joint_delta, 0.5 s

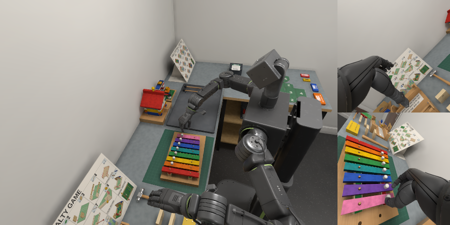R joints 72 40 -86 113 68 -51 14, 457 -17 917, -2 4 -100, 47 88 3, 18, tips 13 18 104, 13 59 105, 5 37 62, -8 34 55, -17 33 50. L joints 105 128 -69 112 109 -69 -15, 280 552 1179, 35 0 -94, -94 0 -35, 81, tips 13 10 103, 18 -89 104, 3 -90 105, -11 -90 102, -24 -88 86. Torso joints 720. Base. Camera 94 803 1845, 38 -65 -66, -89 -45 -7

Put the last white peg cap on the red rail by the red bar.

R468793527540753545151497t500502501i500500501m500499500r500499500l500500501 L499499501499499500500500 B500500500
